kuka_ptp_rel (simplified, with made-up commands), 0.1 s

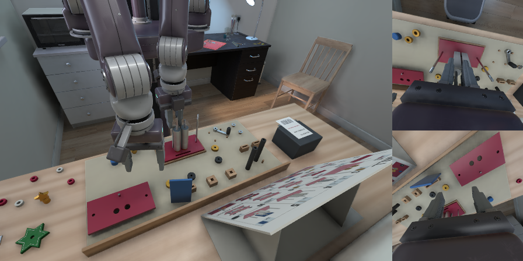R joints -5 45 26 74 0 34 -154, 517 -153 143, 0 0 -100, -36 -93 0, 66. L joints -34 43 19 98 3 21 30, 377 -25 132, -4 0 -100, 2 100 0, 21. Torso joints 870. Base. Camera 815 -184 497, -67 37 -65, 44 90 5

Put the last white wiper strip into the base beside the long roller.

L: PTP_REL {A1 0.03, A2 -0.01, A3 0.01, A4 0.01, A5 0.08, A6 -0.02, A7 -0.10}
L: GRIP(35.8)
